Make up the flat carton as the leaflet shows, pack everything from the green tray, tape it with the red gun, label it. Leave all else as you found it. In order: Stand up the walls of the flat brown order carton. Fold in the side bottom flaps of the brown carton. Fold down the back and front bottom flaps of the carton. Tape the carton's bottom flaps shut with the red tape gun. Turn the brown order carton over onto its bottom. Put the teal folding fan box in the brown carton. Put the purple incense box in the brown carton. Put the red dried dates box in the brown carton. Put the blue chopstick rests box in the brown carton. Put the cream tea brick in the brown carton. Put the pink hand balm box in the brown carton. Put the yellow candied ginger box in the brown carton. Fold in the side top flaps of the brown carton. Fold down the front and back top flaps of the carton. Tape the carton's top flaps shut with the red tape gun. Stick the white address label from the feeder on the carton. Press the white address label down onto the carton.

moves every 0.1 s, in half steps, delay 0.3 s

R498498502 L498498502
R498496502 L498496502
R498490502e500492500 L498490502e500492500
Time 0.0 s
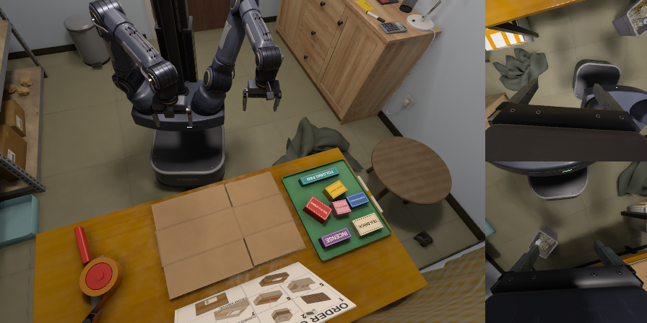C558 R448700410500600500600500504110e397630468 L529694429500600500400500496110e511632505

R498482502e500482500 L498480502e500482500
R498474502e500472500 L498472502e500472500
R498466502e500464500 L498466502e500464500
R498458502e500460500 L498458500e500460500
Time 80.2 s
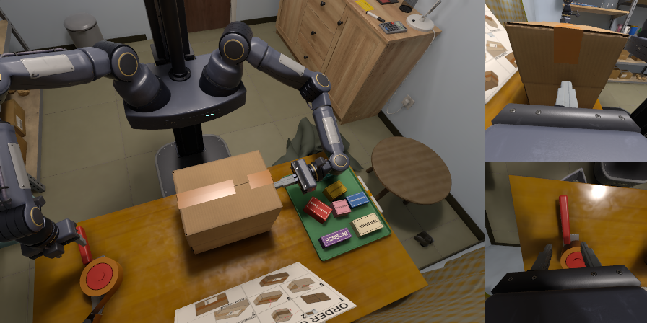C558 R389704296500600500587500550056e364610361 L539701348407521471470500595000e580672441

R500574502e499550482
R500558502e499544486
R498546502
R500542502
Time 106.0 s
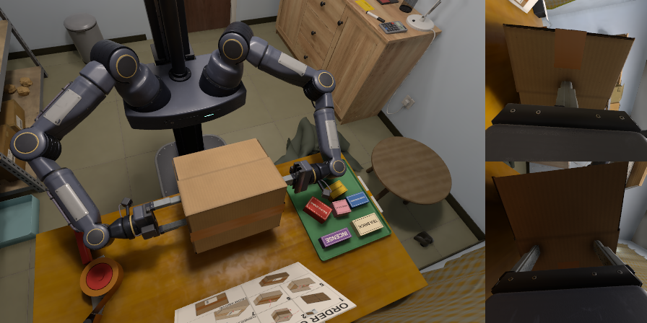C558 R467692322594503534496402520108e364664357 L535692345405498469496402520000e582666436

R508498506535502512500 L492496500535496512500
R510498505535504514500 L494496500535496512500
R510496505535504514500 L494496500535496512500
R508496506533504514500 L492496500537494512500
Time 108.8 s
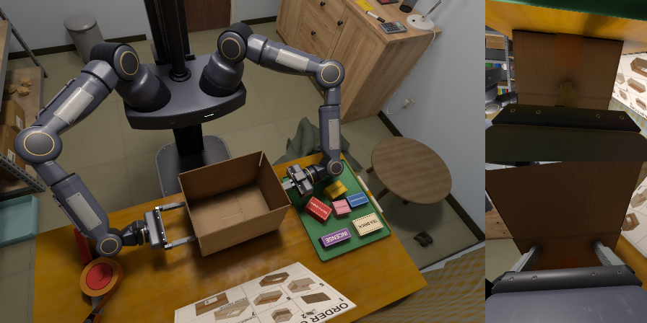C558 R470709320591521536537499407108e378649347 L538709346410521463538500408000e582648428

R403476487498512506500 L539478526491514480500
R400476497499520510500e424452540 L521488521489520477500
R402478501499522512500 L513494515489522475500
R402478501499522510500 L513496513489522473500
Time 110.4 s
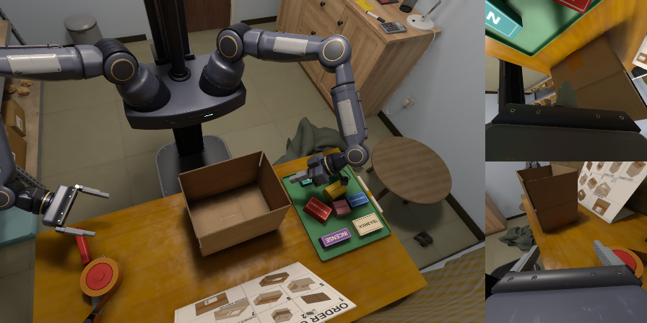C558 R407696319590542493492500400108e343616379 L556703356431572498468467411000e577622423

L518482499491524476500e490476497
L518480495491524476500
L518480495489524475500
R500500502 L516478493491524474500
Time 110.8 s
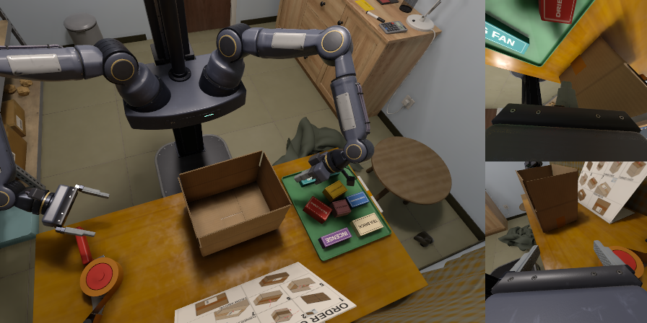C558 R407696319590542493492500400108e343616378 L560700355444583502449468420000e575616422

L516474491491524474500
L515472489491524474500
L513470489491524476500
L513468485491526474500
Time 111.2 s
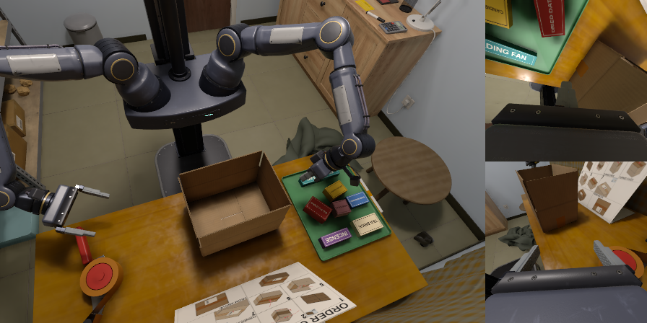C558 R407696319590542493492500400108e343617378 L564695353464593504427475436000e571607421

L513464485493524474500
L511462485493524474500
L511462483493524474500
L511462483493522476500
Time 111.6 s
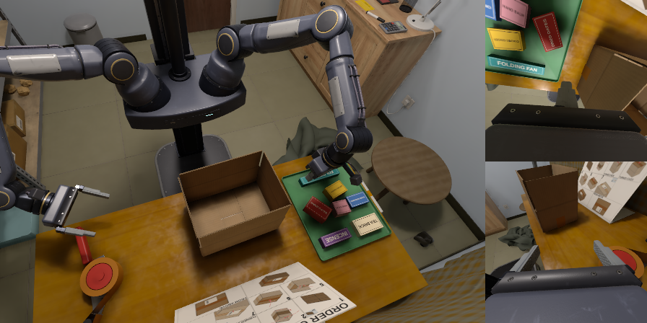C558 R407696319590542493492500400108e343617378 L567688350483599503413487452000e566600420

L507476490495514484500
hold
hold
hold
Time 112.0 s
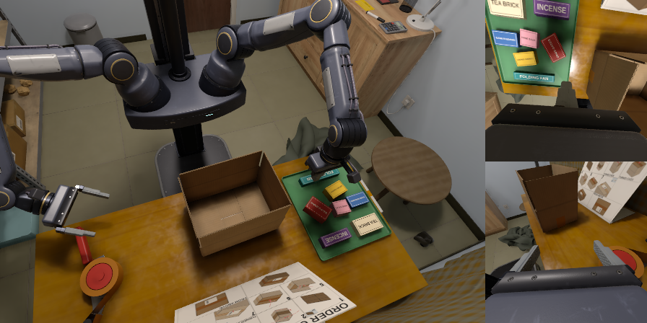C558 R407696319590542493492500400108e343617378 L569681346500600500406500466000e562594420

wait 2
B505507500
B513518500
B523530499
B529538499
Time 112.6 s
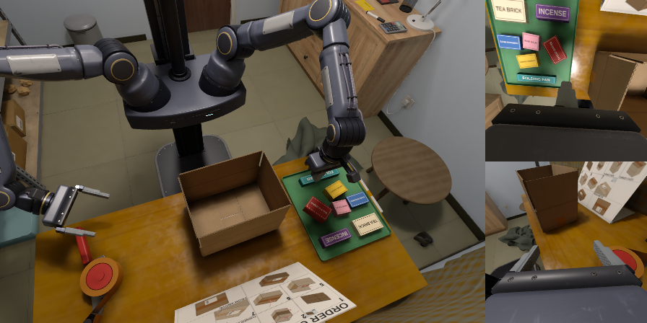C558 R407696319590542493492500400108e343617378 L569681346500600500406500467000e562594420

B533544500
B532544500
L496496504500500500500 B531541499
B526535499
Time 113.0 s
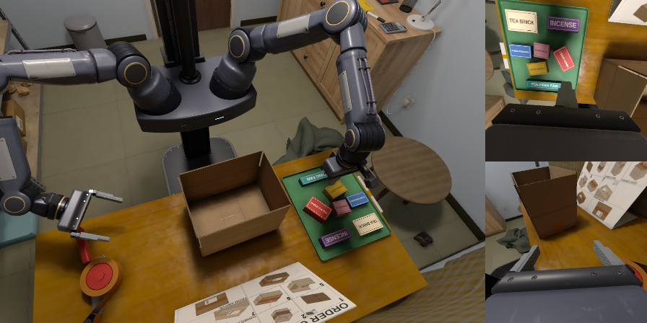C558 R424696313590542493492500400108e363617372 L586681340500600500406500467000e582595413

B518524500
B509512500
hold
L494496502
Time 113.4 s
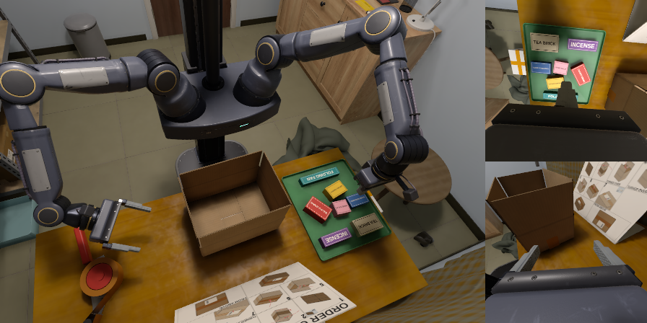C558 R443696307590543493492500400108e378617368 L605681334500600500406500467000e597594408

hold
hold
hold
hold
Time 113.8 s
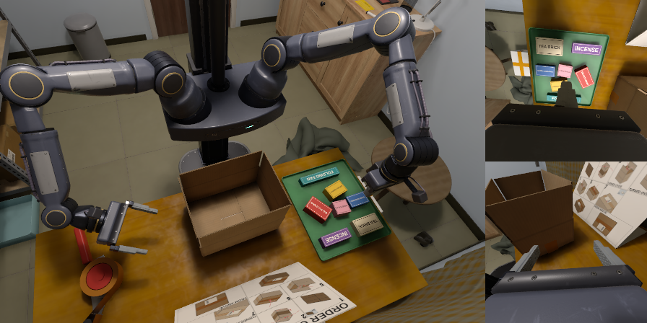C558 R445696307590542493492500400108e382616367 L607680334500600500406500467000e600594407

R500498502
hold
hold
L495508516500484500540
L490518531500468500540
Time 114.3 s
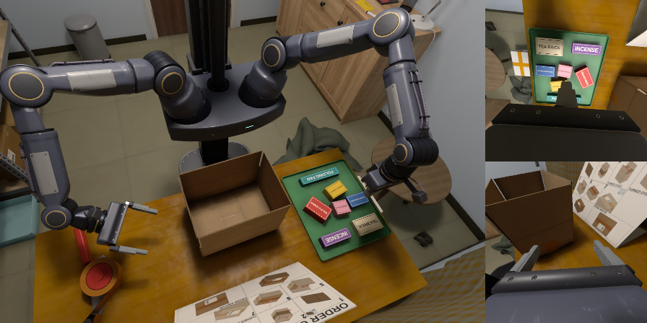C558 R446696306590542493492500400108e382617366 L608681333500600500406500467000e600594407

L488520537500462500540
L488518535500462500540
L488520535500462500538
L488520535500464500500
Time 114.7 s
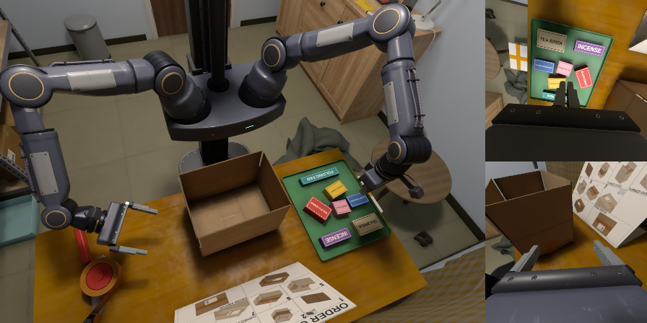C558 R446696306590542493492500400108e382617366 L606684338500600500414500450018e600592409

L488520535500464500500
L488518535498462500500
L488520535498462502500
L488520535500464502500
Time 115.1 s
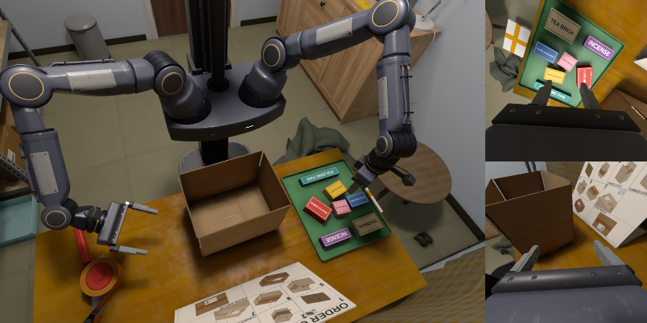C558 R446696306590542493492500400108e382617366 L603689345501600500431500427056e598588412

L488520535502464500500
L488520535500462500500e496492508
L488520535500464500500
L488520537500464500500
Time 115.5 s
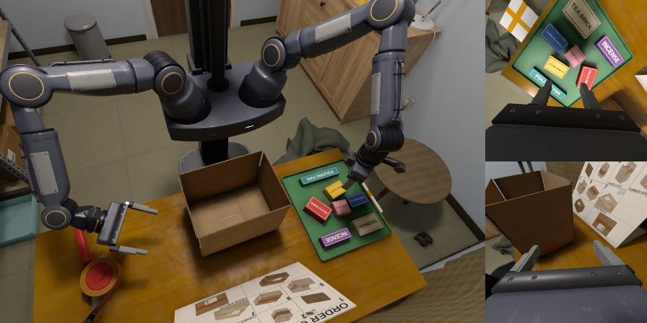C558 R446696306590542493492500400108e382617366 L600693352500600500452500412056e597586414

L488518533500464500500
L488520535500462500500
L490520535500464500500
L488520535500464500500
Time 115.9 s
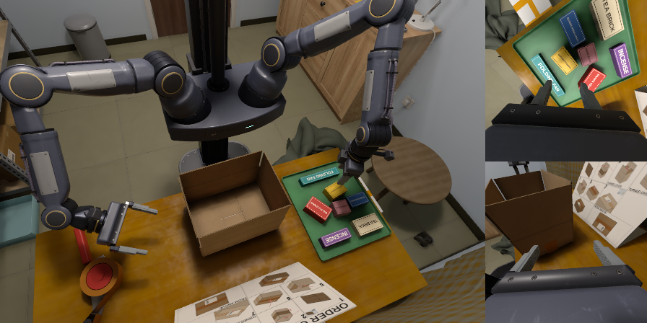C558 R446696306590542493492500400108e382617366 L597698360500600500482500402056e595583415

L488520535500462500500
L488520535500462500500
L488518533500466500500
L490516531500470500500
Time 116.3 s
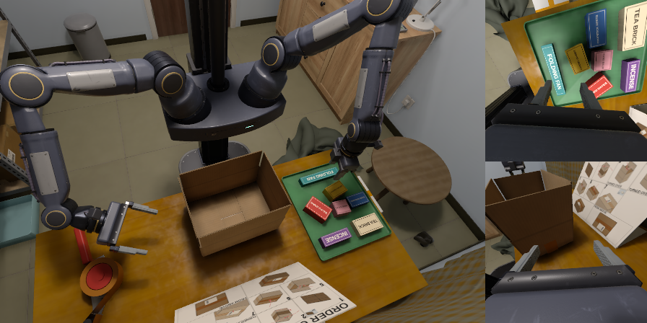C558 R446696306590542493492500400108e382617366 L595703367500600500510500401056e593582415

L493510520500478500500
L497504510500490500500
hold
hold
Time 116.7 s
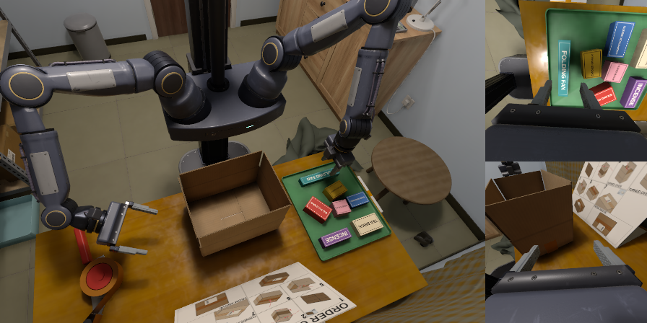C558 R446696306590542493492500400108e382617366 L592706373500600500532500405056e591581414

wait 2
L502536504e515524479
L502572506
L502584506
L500578504
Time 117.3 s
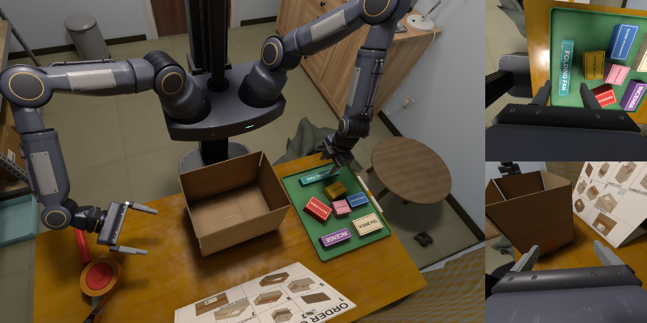C558 R446696306590542493492500400108e382617366 L592707373501600500533500406056e592583412

L500560504
L500542504498500500500
L500520504
hold
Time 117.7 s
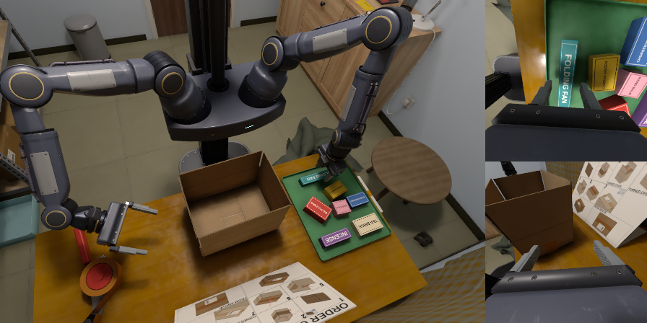C558 R446696306590542493492500400108e382617366 L592723374500600500533500406056e594592402

hold
L500498500500500500497
hold
hold
L500500502500500500497
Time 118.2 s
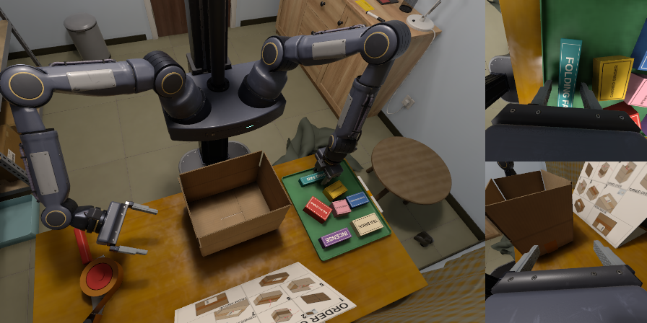C558 R446696306590542493492500400108e382617366 L592729374500600500533500406056e594596398

hold
L500498502500500500497
hold
L500500502500500500497
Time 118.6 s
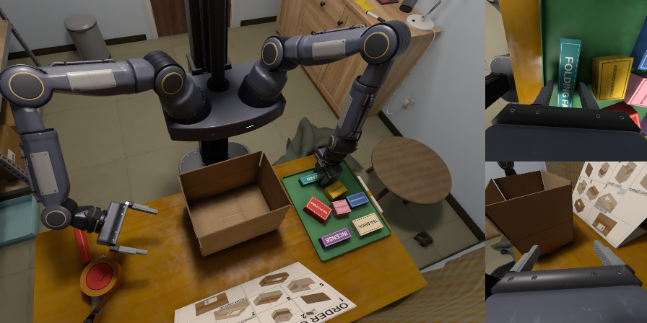C558 R446696306590542493492500400108e382617366 L592729374500600500533500406050e594596398

hold
L502498502500500500497
hold
L500500502500500500497
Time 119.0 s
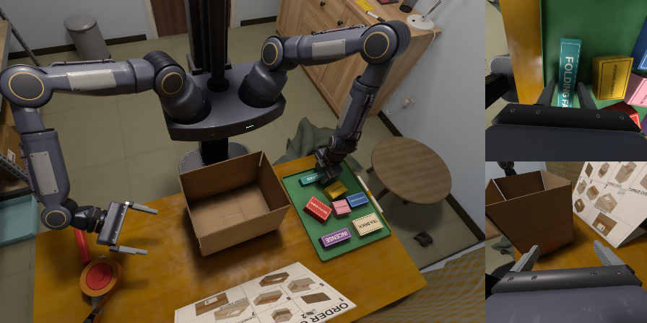C558 R446696306590542493492500400108e382617366 L592729374500600500533500406044e594596398

hold
L500500502498500500497
hold
L500498502500500500497
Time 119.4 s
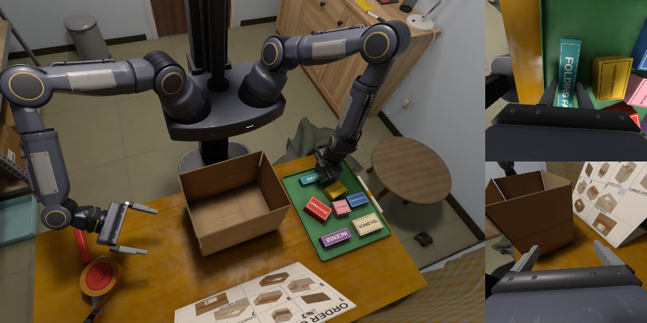C558 R446696306590542493492500400108e382617366 L592729374500600500533500406038e594596398

hold
L500498502500500500497
hold
L500500502500500500497
